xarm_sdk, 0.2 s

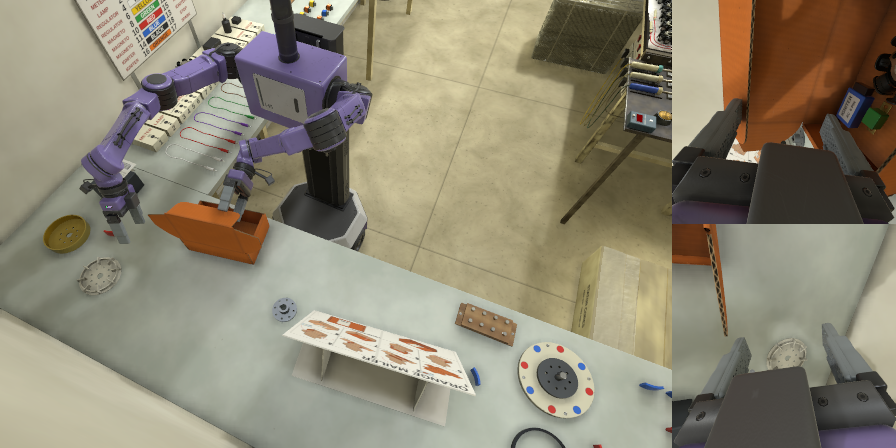R 735 -133 192, 34 19 -92, 81 44 39, 86. L 543 63 156, 94 22 -27, -26 -6 -96, 94. Base. Camera 930 672 1105, -45 -27 -85, -47 88 -3
right.set_servo_cartesian([735.0, -133.4, 192.4, 157.0, -0.2, 118.4])
right.set_gripper_position(774)
left.set_servo_cartesian([543.4, 63.3, 156.3, -105.5, 0.1, -76.8])
left.set_gripper_position(850)
base.move(0.0, 0.0, 0.0)

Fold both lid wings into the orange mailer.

right.set_servo_cartesian([734.3, -132.9, 193.0, 156.9, -0.1, 118.4])
left.set_servo_cartesian([508.5, 75.0, 199.5, -108.9, 0.7, -77.8])
